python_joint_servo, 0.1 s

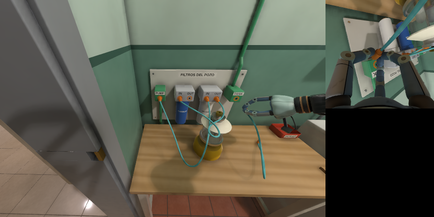R joints 43 11 86 67 80 -146, 544 -169 226, 59 57 -57, -17 78 60, 11, tips 0 -20 145, 4 8 144, -10 7 147. Torso joints 21. Base. Camera 111 213 523, 82 3 -57, 4 -100 0
arm.servo_j([0.755, 0.190, 1.497, 1.163, 1.396, -2.553])
arm.gripper.move(0.011)
arm.move_thumb(0.000, -0.020, 0.145)
arm.move_index(0.004, 0.008, 0.144)
arm.move_middle(-0.010, 0.007, 0.147)
torso.move(0.021)
base.move(0.000, 0.000, 0.000)

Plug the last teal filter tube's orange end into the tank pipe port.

arm.servo_j([0.713, 0.185, 1.485, 1.146, 1.401, -2.508])
arm.gripper.move(0.000)
arm.move_thumb(0.000, -0.008, 0.139)
arm.move_index(0.003, 0.003, 0.143)
arm.move_middle(-0.005, -0.004, 0.142)
